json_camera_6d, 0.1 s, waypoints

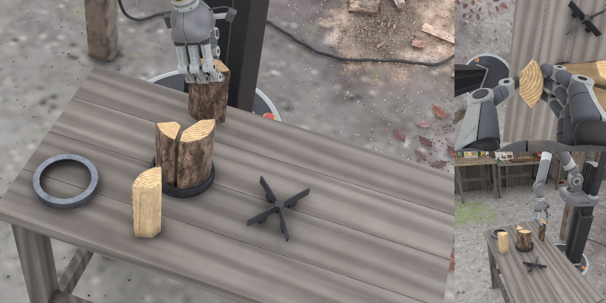R -41 -196 1708, 26 70 67, -26 72 -65, 41, tips 0 -31 175, 30 27 178, 0 33 178, -30 28 178. Camera 1369, 8 -65 -75
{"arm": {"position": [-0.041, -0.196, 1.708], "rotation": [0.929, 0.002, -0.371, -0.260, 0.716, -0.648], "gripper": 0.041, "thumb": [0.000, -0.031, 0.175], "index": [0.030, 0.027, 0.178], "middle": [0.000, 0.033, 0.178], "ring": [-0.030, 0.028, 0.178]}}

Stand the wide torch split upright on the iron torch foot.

{"arm": {"position": [-0.078, -0.196, 1.671], "rotation": [0.533, 0.388, -0.752, -0.838, 0.365, -0.406], "gripper": 0.027, "thumb": [0.000, -0.003, 0.164], "index": [0.030, 0.012, 0.173], "middle": [0.000, 0.018, 0.174], "ring": [-0.030, 0.014, 0.173]}}
